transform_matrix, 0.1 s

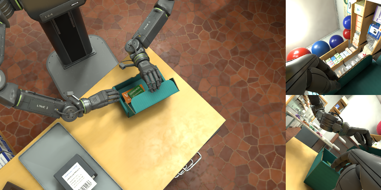R 494 -2 60, 0 56 -83, 10 82 56, 52, tips 12 7 105, 18 71 105, 4 72 105, -10 72 102, -23 72 93. L 602 135 200, 92 -13 -37, -37 6 -93, 0, tips 13 -36 105, 16 -46 106, 4 -46 105, -11 -45 102, -22 -43 91. Base. Camera 913 -105 1184, -30 19 -94, 52 86 1
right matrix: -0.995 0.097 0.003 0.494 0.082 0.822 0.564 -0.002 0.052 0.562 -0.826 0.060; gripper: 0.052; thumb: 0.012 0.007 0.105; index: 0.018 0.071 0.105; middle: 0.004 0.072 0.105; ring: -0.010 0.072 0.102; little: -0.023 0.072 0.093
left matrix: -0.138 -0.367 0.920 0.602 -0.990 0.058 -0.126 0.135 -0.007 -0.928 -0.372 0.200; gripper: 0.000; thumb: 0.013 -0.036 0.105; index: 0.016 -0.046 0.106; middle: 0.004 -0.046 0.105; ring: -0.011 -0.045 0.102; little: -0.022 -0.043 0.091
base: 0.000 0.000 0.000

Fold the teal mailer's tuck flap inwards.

right matrix: -0.994 0.105 -0.007 0.494 0.085 0.833 0.547 -0.002 0.063 0.543 -0.837 0.052; gripper: 0.038; thumb: 0.012 0.006 0.105; middle: 0.004 0.055 0.103; little: -0.023 0.074 0.091
left matrix: -0.138 -0.350 0.926 0.623 -0.990 0.049 -0.129 0.135 0.000 -0.935 -0.354 0.174; thumb: 0.016 -0.065 0.090; index: 0.016 -0.029 0.098; middle: 0.003 -0.038 0.101; ring: -0.010 -0.042 0.101; little: -0.023 -0.043 0.091
